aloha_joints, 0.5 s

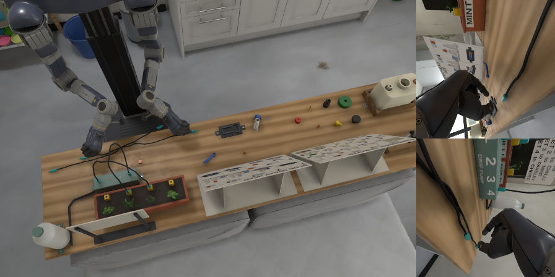R joints -21 4 -18 92 -58 -87 17, 433 -179 869, 2 -78 -63, 100 2 0, 6, tips 15 32 124, 16 62 125, 6 44 74, -10 40 66, -22 39 60. L joints -4 -6 -12 101 -57 -70 7, 424 294 870, -3 78 -63, -100 -4 0, 7, tips 15 -31 124, 16 -62 125, 7 -44 74, -10 -40 66, -21 -39 59. Torso joints 641. Base. Camera 1092 216 2206, -40 11 -91, 24 97 1
[-0.067, -0.105, -0.208, 1.765, -0.989, -1.228, 0.130, 0.07, 0.015, -0.031, 0.124, 0.016, -0.062, 0.125, 0.007, -0.044, 0.074, -0.010, -0.040, 0.066, -0.021, -0.039, 0.059, -0.360, 0.067, -0.310, 1.611, -1.016, -1.518, 0.303, 0.07, 0.015, 0.032, 0.124, 0.016, 0.062, 0.125, 0.006, 0.044, 0.074, -0.010, 0.040, 0.066, -0.022, 0.039, 0.060, 0.641, 0.000, 0.000, 0.000]

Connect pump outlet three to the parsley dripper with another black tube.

[-0.069, -0.115, -0.204, 1.629, -1.040, -1.148, 0.262, 0.07, 0.015, -0.031, 0.124, 0.016, -0.062, 0.125, 0.007, -0.044, 0.073, -0.010, -0.040, 0.066, -0.021, -0.039, 0.059, -0.357, 0.039, -0.309, 1.494, -1.034, -1.432, 0.420, 0.06, 0.015, 0.031, 0.124, 0.015, 0.063, 0.125, 0.006, 0.044, 0.073, -0.010, 0.040, 0.066, -0.021, 0.039, 0.059, 0.641, 0.000, 0.000, 0.000]
